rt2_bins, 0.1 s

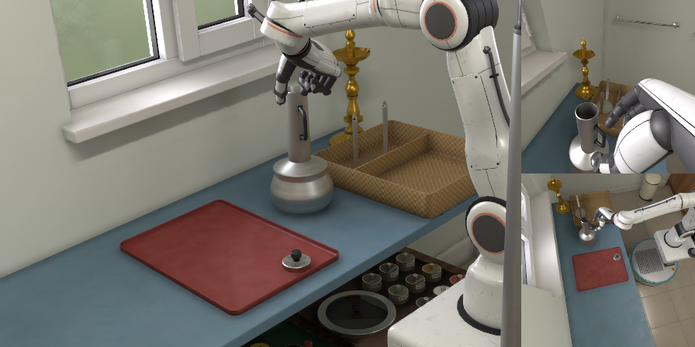R 719 -129 333, 50 -2 -87, -4 -100 0, 31, tips 21 31 177, 22 103 178, 9 62 100, -14 57 91, -30 55 83. Camera -629 1104 951, 70 -58 -41, -66 -75 -8

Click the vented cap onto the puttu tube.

0 118 139 118 128 129 127 198 128 128 128 128 128 128 128 128 129 128 128 128 128 128 128
